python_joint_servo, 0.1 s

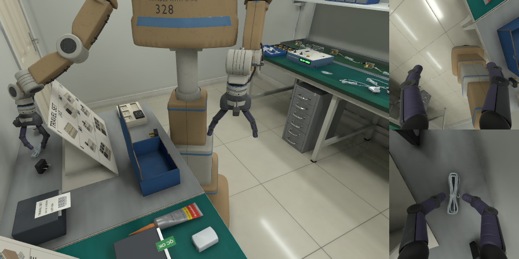R joints 36 21 78 37 33 -59 -24, 329 -610 877, 25 3 -97, 12 -99 0, 32, tips 0 -25 146, 0 24 146. L joints 22 -3 -14 92 6 -114 100, 407 192 1037, 0 0 -100, 0 -100 0, 126, tips 0 75 146, 0 -74 147. Torso joints 737. Base. Camera 1044 129 1480, -82 -8 -56, -9 100 -1
right.servo_j([0.634, 0.361, 1.365, 0.645, 0.581, -1.027, -0.415])
right.gripper.move(0.032)
right.move_thumb(0.000, -0.025, 0.146)
right.move_index(0.000, 0.024, 0.146)
left.servo_j([0.381, -0.061, -0.251, 1.602, 0.096, -1.985, 1.739])
left.gripper.move(0.126)
left.move_thumb(0.000, 0.075, 0.146)
left.move_index(0.000, -0.074, 0.147)
torso.move(0.737)
base.move(0.000, 0.000, 0.000)

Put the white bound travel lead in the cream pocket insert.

right.servo_j([0.633, 0.381, 1.381, 0.588, 0.543, -0.987, -0.386])
right.move_index(0.000, 0.024, 0.147)
